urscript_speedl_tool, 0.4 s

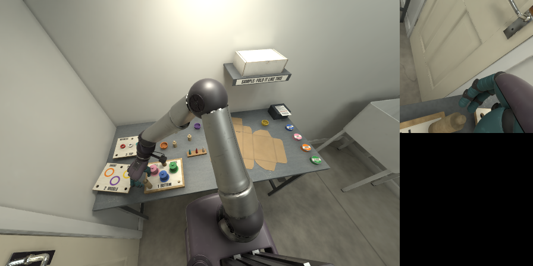R -273 659 239, -3 100 0, -56 -1 -83, 38, tips 15 20 124, 24 73 125, 6 74 126, -10 41 65, -22 39 58. Base. Camera 787, 0 78 63, 100 0 0

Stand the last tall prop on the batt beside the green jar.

speedl(in_tool([-0.091, -0.213, -0.060, 0.03, 0.00, 0.63]), a=5)
rq_move(154)
set_thumb([0.000, 0.000, 0.000])
set_index([0.000, 0.000, 0.000])
set_middle([0.000, 0.000, 0.000])
set_ring([0.000, -0.002, 0.003])
set_little([0.000, 0.000, 0.000])
set_base([0.000, 0.000, 0.000])
